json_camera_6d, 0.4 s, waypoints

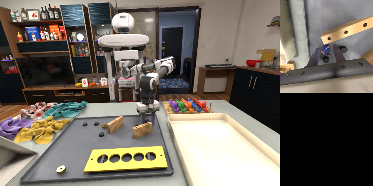R 46 163 684, 4 95 32, -94 14 -30, 44. Base. Camera 411, -4 -94 -33
{"arm": {"position": [0.046, 0.163, 0.684], "rotation": [0.331, 0.291, -0.898, -0.943, 0.142, -0.301], "gripper": 0.044}, "base": [0.000, 0.000, 0.000]}

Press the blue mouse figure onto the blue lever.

{"arm": {"position": [0.046, 0.164, 0.685], "rotation": [0.331, 0.291, -0.898, -0.943, 0.142, -0.301], "gripper": 0.004}, "base": [0.000, 0.000, 0.000]}
